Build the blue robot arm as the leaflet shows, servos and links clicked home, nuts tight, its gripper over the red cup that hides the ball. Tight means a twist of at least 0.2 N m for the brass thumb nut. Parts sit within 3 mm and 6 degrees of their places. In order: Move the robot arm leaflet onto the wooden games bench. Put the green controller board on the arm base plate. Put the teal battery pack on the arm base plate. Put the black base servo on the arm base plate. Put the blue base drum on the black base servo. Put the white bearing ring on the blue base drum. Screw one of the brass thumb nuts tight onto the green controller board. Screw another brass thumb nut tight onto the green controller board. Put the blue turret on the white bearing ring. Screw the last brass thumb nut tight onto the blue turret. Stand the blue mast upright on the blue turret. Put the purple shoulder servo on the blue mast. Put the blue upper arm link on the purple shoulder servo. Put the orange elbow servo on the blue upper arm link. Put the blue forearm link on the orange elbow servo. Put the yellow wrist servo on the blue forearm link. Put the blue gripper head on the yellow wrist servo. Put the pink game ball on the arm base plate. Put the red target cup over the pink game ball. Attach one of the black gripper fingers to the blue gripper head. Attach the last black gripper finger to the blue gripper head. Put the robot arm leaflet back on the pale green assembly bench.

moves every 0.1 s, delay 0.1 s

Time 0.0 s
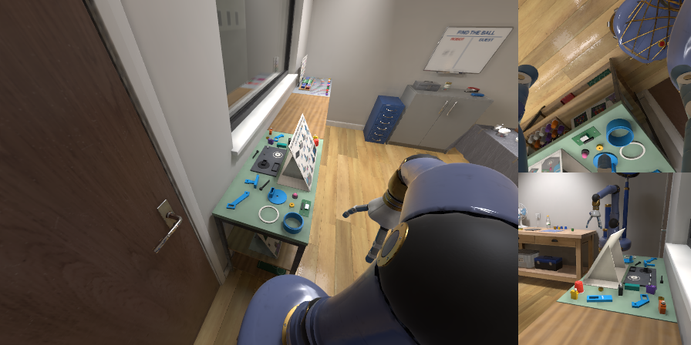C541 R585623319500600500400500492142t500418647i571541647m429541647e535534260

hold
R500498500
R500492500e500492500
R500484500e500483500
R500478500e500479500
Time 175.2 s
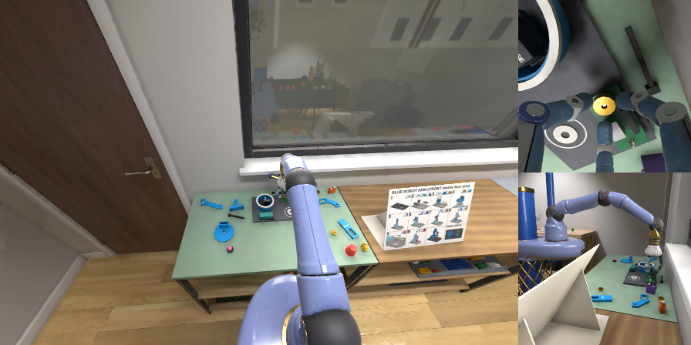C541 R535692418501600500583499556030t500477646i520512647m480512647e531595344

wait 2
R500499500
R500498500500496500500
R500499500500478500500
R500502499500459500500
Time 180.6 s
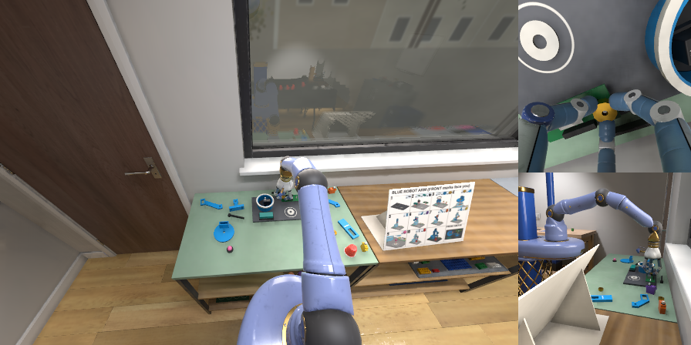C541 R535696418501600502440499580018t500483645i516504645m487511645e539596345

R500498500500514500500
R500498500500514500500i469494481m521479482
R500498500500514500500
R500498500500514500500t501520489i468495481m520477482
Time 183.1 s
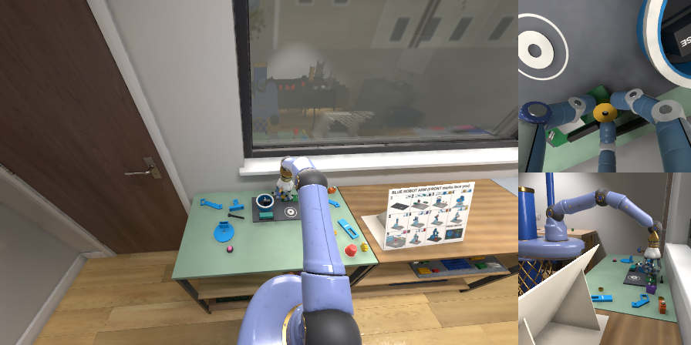C541 R535696418500600502446499584023t500481645i518505645m484513646e539595345

Rt500501499m502499499
Ri498498498
Rm502499499
R500500500m503499499
Ri498498499
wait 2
R500500500500487500500i497498499
R500500499500475500500m503499499
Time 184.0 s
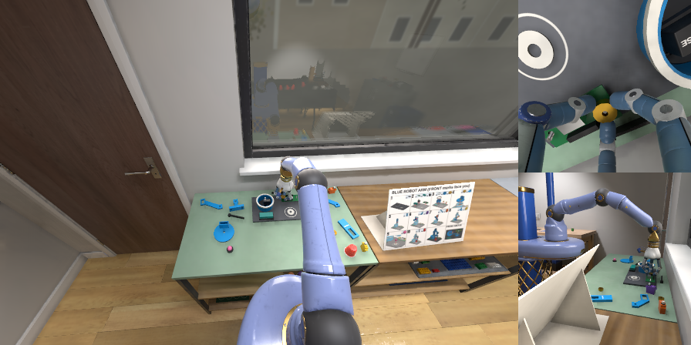C541 R535696418500600502446499584022t500481644i518505645m485513645e539595345

R500500499500472500500
R500499499500475500500t500502500m504500499
R501499500500485500500i497497499
Rm504499499
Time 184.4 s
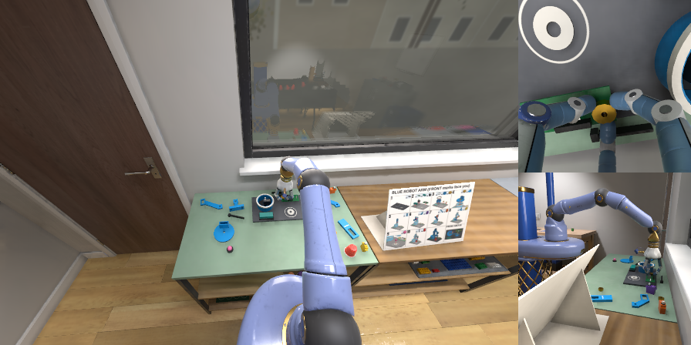C541 R535696418500600502419499558022t500481644i518504645m485514645e542596345

Rm504498498
hold
Ri494503499m502494499
Rt500507498i487499495m509490495
Rt500513494i480494489m517486489
Rt500515492i477491486m521485486
Rt500517491i475490485m523484484
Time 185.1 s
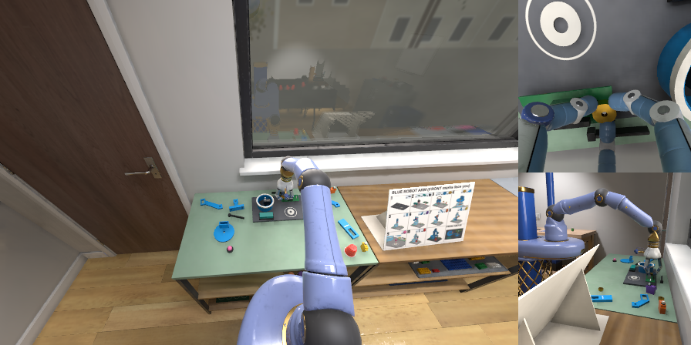C541 R535696418500600501416499555018t500483645i516504644m486512645e542596345

Rt500518490i473489483m525482482
Rt500519489i472489481m526481480
hold
Ri472490482
R500499500500501500500
R500499500500508500500
R500499500500515500500t500517491i475492485m523483483
R500499500500519500500t500512494i480496490m517485489
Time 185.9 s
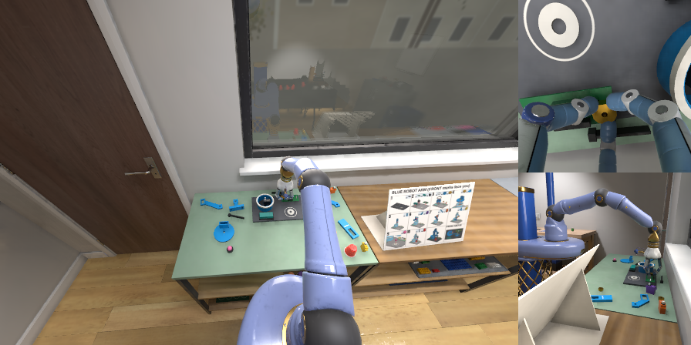C541 R535696418500600501419499559017t500484644i516502644m487513645e542596345

R500499500500520500500
R500499500500519501500t500515492i475496487m518481486
R499499500500518501500t500517491i472496484m519478484
R499499500500511500500t500520488i469495481m520476481
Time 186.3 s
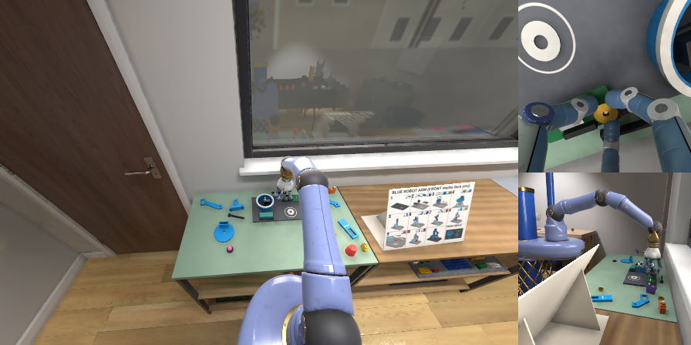C541 R536696418500600502439499579019t500484644i517499644m490516644e540596345

R500499500i470497482m519474481
Ri473500484
Ri473501486m519473481
hold
Rt500519489i473502486m519471481
R500500500
Rm518470480
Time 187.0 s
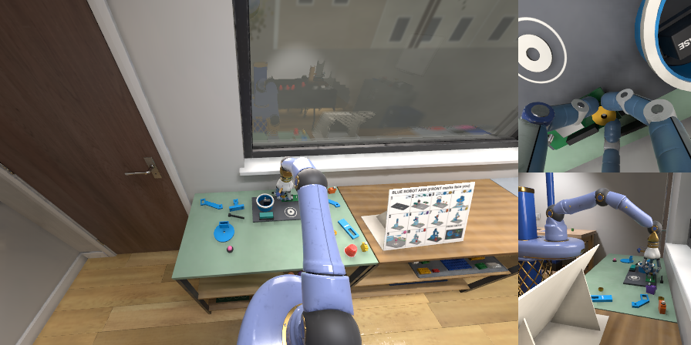C541 R535696417500600502447499585016t500484644i514497643m490516644e539595345

Ri473503486m518469480
hold
Rt500517491i477499488m520475482
R502499501500492500500t500507497i490501496m509491495
R503499501500482500500t500499500i501500500m500500501
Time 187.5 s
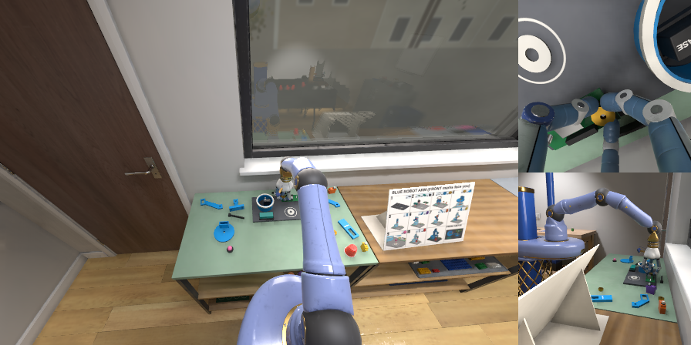C541 R535696417500600502447498585016t500484644i513497642m489516645e539595345

R503499501500484500500i501501500m499500500
R503499501500492500500t500499499i500500499m499501499
Ri499500499
hold
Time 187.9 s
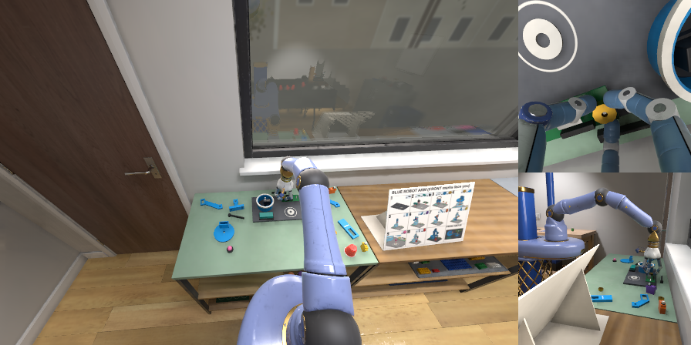C541 R535696418500600502432499574022t500481645i517498644m487517645e541595344

hold
R500500500500494500500i497500498
R500500500500486499500i496499498
R500500500500484499500i496499498
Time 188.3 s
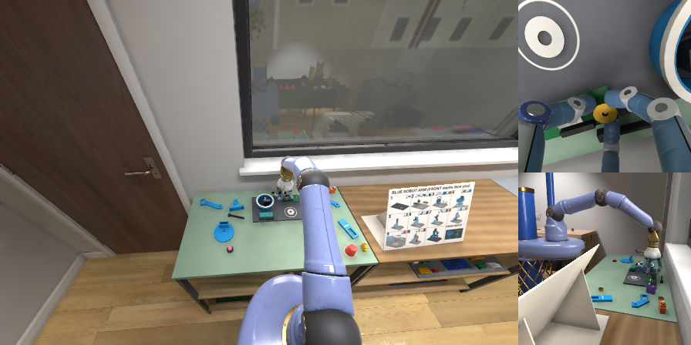C541 R535696418500600502429499571023t500481644i517499644m487517645e541595345

R501500500500486500500i496499498
R501500500500491500500
Ri496499498
R500499500500499500500i495498498
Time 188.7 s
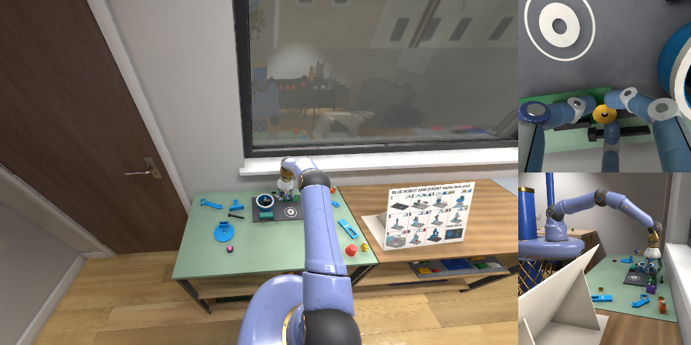C541 R535696418500600501417499555022t500481644i517499643m487517645e542596345

hold
Rt500494503i498508502m494494502
Ri500511503m499491502
Ri501510503m505490502
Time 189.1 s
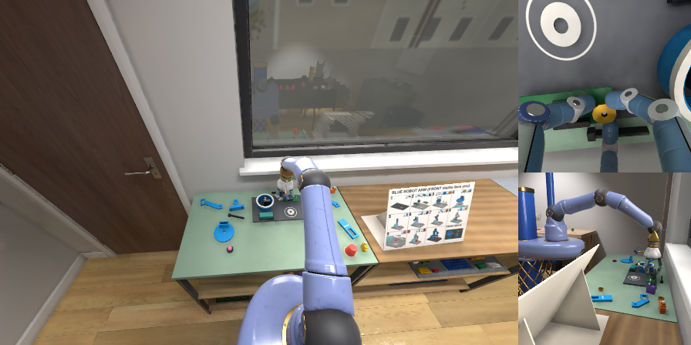C541 R535696417500600501416499555024t500479645i517502644m484514646e542596345

Rt500500501i497504500m500497499
R501501500t500507497i489495495m507494494
Rt500513494i483490490m514490489
Rt500513494i481489489m517488489
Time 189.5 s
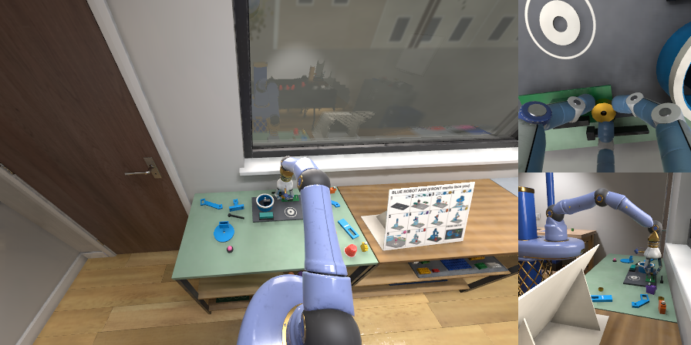C541 R535696418500600502416499555020t500481645i514508645m485511646e542596345

R502500499500501500500
R502499499500510500500i483490490m515489491
R502499499500521500500
R501500499500518500500
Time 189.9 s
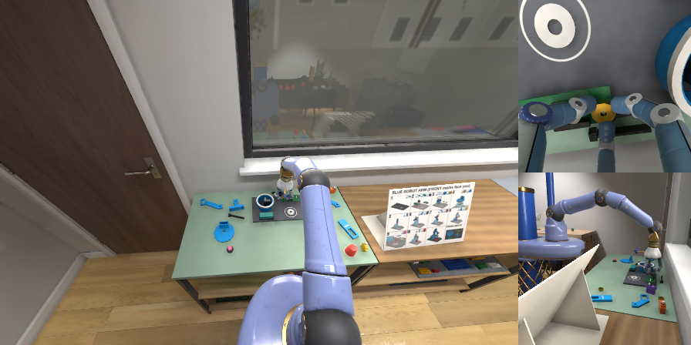C541 R535696418500600502422499563019t500482645i514508645m486512645e542596344

hold
R501499499500502500500i480492489m512486491
hold
R501500499500502500500
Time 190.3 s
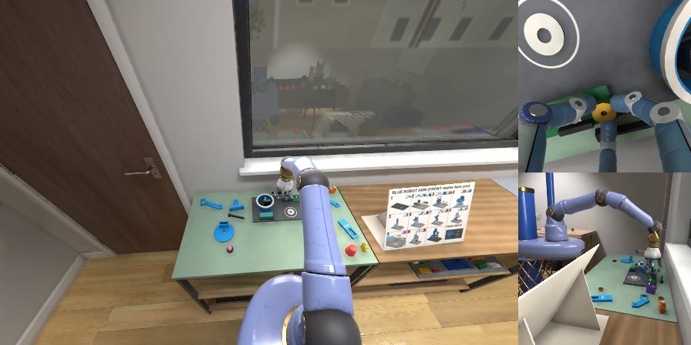C541 R535696418500600502430499571019t500482645i515507645m487513645e541595344

R501500499500511500500i480493489m511485491
R501499499500521500500
R501499499500518500500
Ri479496490m510482491
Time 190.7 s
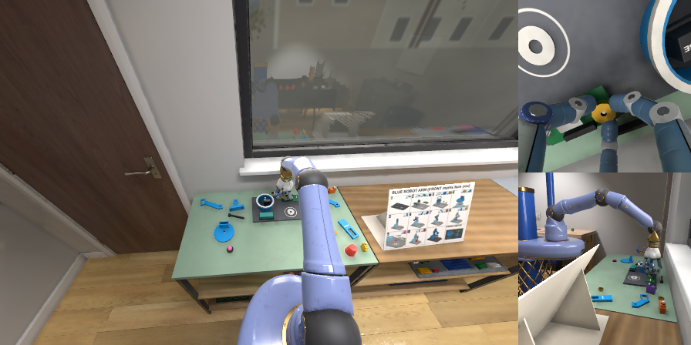C541 R535696418500600502446498584018t500482645i514505645m488514645e539595344

hold
R502499499500501500500i480498491m510480491
R500500500500500500500
R501500500i480499490m509479490
hold
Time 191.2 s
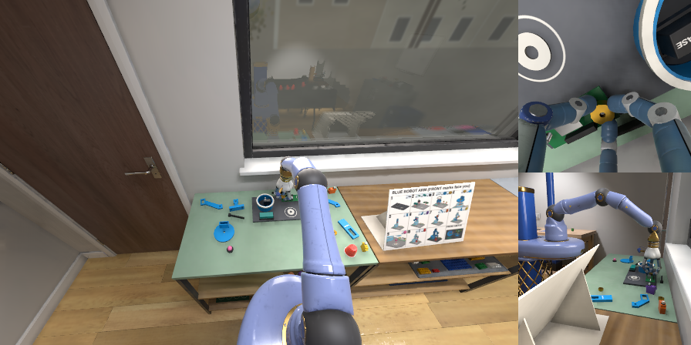C541 R535696418500600502446498584018t500482645i513504645m487513645e539595345

hold
R502499500500499500500i482499491m510481490
R503499500500491500500t500505498i492499497m506493497
R504500499500483500500t500499500i500499500m501500500
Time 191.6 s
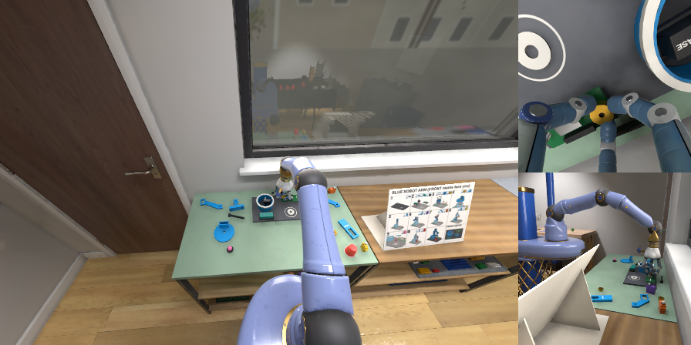C541 R535696418500600502441498581018t500481645i513505645m486513645e540595345

R504500500500487500500i501500500m500501500
R503500500t500499500i501500499m499500500
Rt500499500
hold
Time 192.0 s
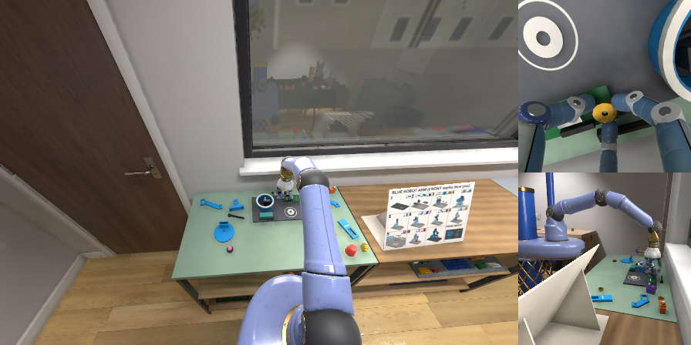C541 R536696418500600502432498573024t500480645i517508646m485515646e541595344

Rt500498500i499498499m498500500
R500497500i500499499m497501500
R500494500500498500500t500499500
R500494500500493500500
R500496499500488499500i499498499
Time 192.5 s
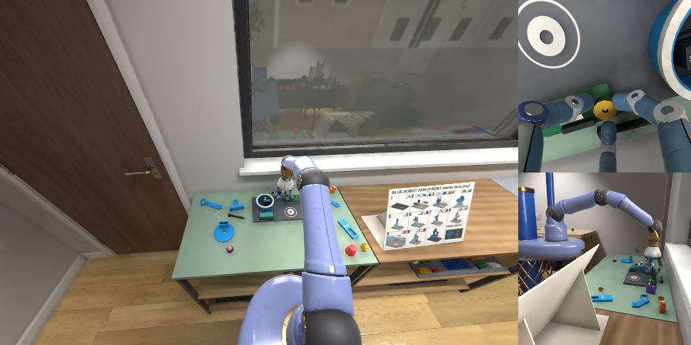C541 R536694418500600502430498572027t500478645i518507645m482516646e541595344

R500496500500485499500i501501500m499499500
R500496500500485500500t500498501i504504501m498498500
R500498500500491500500t500497501i505505501m497498500
R500499500500497500500t500497501i504505501m497499500
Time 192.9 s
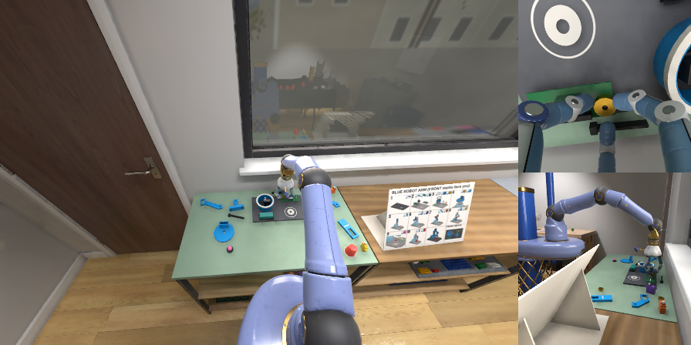C541 R536693418500600502417499556029t500477646i519509645m481514646e542594344

Ri502503501
Rm498499501
R500501500t500502501i499500501m501498501
R500504500t500502499i497499499m502498499
R500506500t500508497i490495496m509494496
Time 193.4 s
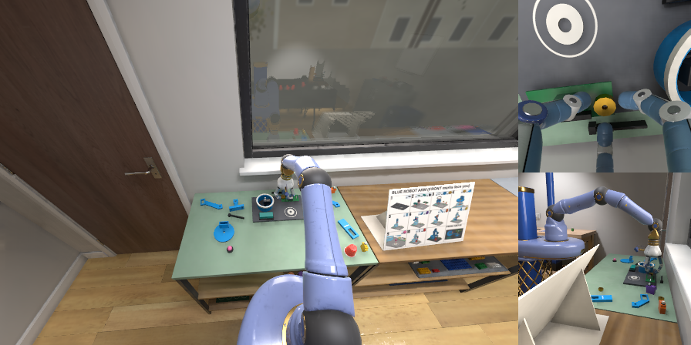C541 R535693418500600502416499555034t500475646i522513646m478513647e542594344

R500506500t500502499i498499499m503498499
R500505500t500505499i494496498m507496498
R500504499i497498499m504498499
R501502499t500497502i504502502m497502502
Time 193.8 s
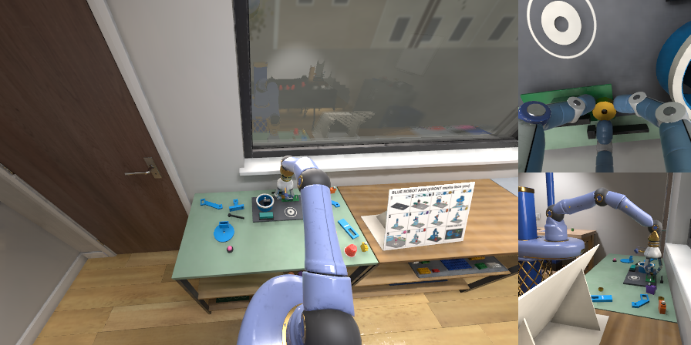C541 R535695418500600502416499555023t500480645i517510645m483510645e542596344

Rt500495502i505503503m495502502
Rt500495502i505503503m495502502
Rt500500501i500500501m501499501
Rt500507501i493496500m508496500
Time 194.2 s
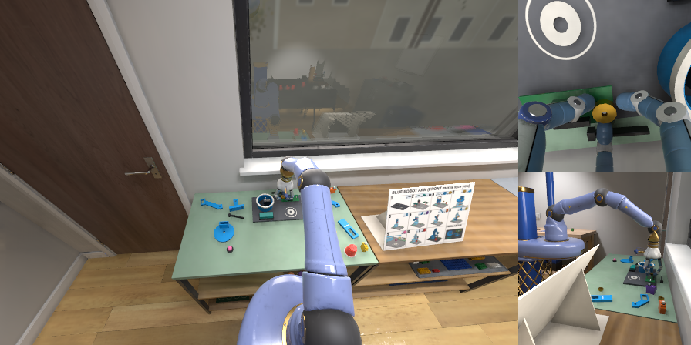C541 R535696418500600502416499555029t500479646i520512647m479512647e542596345

Rt500506500i493496499m507496499
Rt500505498i491495496m508495496
Rt500509494i485491491m515491491
Rt500513492i482489488m519488488
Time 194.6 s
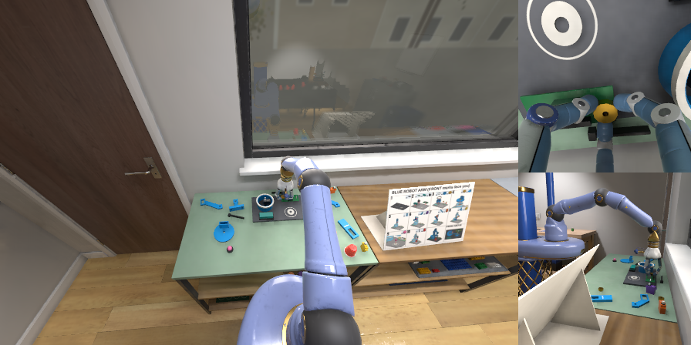C541 R536696418500600502416499555021t500483647i516510647m483510647e542596345

Ri483490490m518489489
hold
Rt500512494m517489490
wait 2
R500499500500512500500
R500499500500521500500
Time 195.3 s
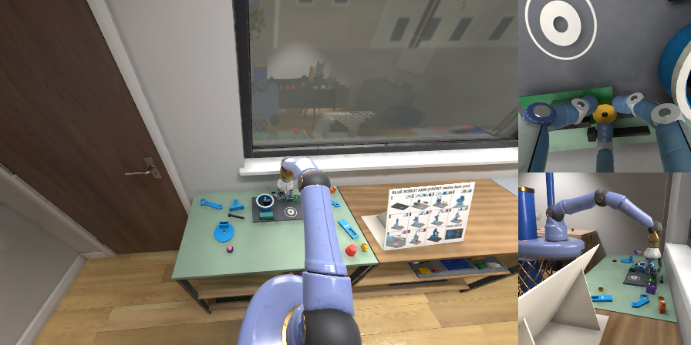C541 R536696418500600502418499557019t500484645i515509646m484510646e542596344

R500498499500515500500m516487490
R500499499t500513493i481492489m516486489
Rt500515492i478491487m518484487
R500499499500501501500t500517491i475490485m520482485
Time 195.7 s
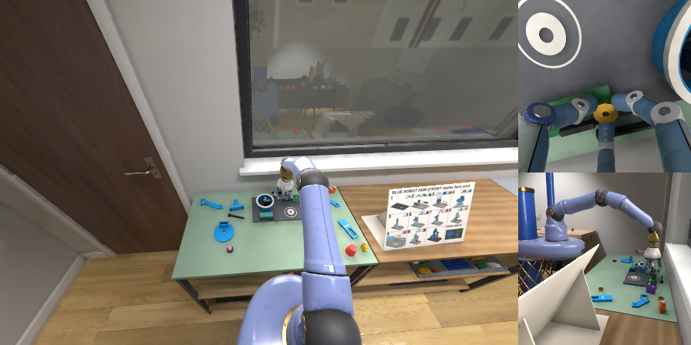C541 R536696418500600502429499571019t500484645i517507646m485511646e540596344

Rt500518490i474489483m521482484
R499498499500500500500
R499498499500502500500
R499499499500511500500
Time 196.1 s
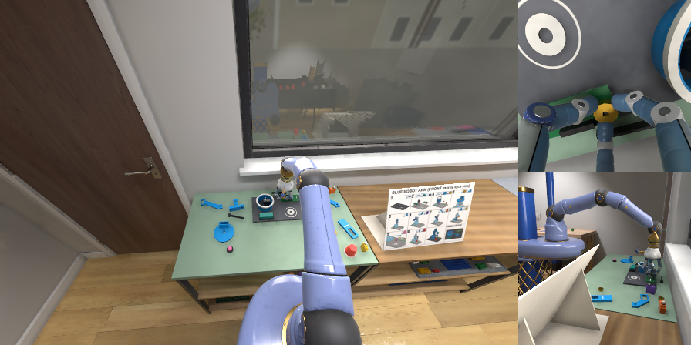C541 R536696418500600502430499571019t500484645i516507646m485509646e541596344

R499499499500520500500
R499498499500516500500i473490483m521486486
hold
Ri471493483
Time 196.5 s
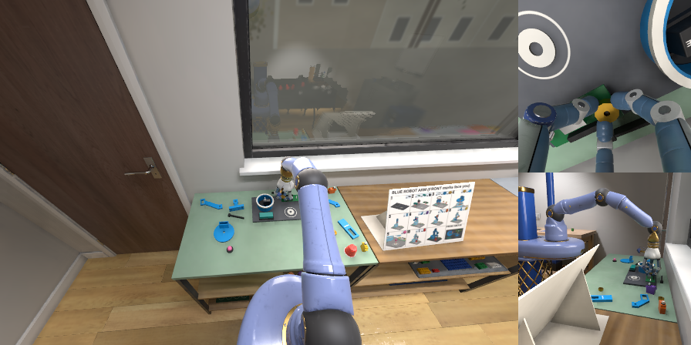C541 R536696417500600502446499584018t500484645i518506646m486509645e539595344

hold
R499499500500502500500
R499499500500510501500
R498499499500517501500
R498499500500513500500i470494482m518483486
